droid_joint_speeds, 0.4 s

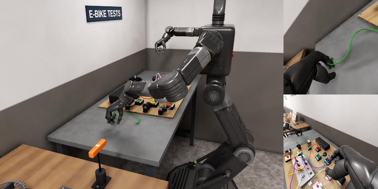R joints 86 78 -86 78 136 -73 -26, 428 -400 1114, -29 50 -82, 86 50 0, 12, tips 15 28 124, 15 66 125, 6 43 74, -10 40 66, -21 39 59. L joints 35 65 -59 104 28 -56 63, 453 372 867, -1 6 -100, -98 -21 0, 14, tips 15 -32 124, 23 -59 125, 6 -62 126, -10 -40 66, -21 -39 59. Torso joints 388. Base. Camera -79 1299 1421, 35 -87 -35, -93 -37 -2

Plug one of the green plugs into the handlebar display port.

[0.00, 0.00, 0.00, 0.00, 0.00, 0.00, 0.00, 0.87, 0.000, 0.000, 0.000, 0.000, 0.000, 0.000, 0.000, 0.000, 0.000, 0.000, 0.000, 0.000, 0.000, 0.000, 0.000, 0.20, 0.11, -0.16, -0.03, 0.26, 0.38, -1.11, 0.85, 0.000, 0.000, 0.000, 0.000, -0.006, 0.001, 0.000, 0.000, 0.000, 0.000, 0.000, 0.000, 0.000, 0.000, 0.000, 0.000, 0.000, 0.000, 0.000]
